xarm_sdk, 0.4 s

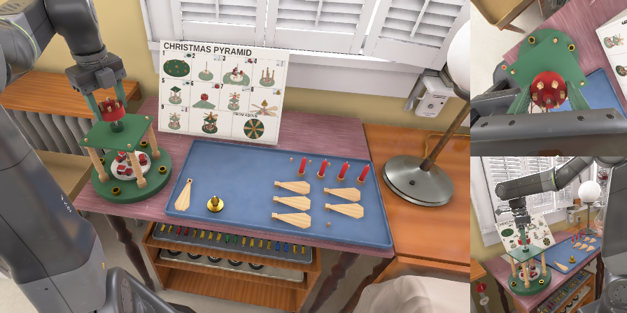R 378 283 236, 1 0 -100, 99 -11 1, 58. Base. Camera 61 -282 643, 60 38 -70, 54 -84 1
arm.set_servo_cartesian([377.9, 283.2, 236.4, 179.6, 0.0, 83.8])
arm.set_gripper_position(451)
base.move(0.0, 0.0, 0.0)

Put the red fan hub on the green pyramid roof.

arm.set_servo_cartesian([377.7, 283.2, 226.2, 179.6, 0.0, 83.8])
arm.set_gripper_position(413)
base.move(-0.1, 0.2, 0.0)
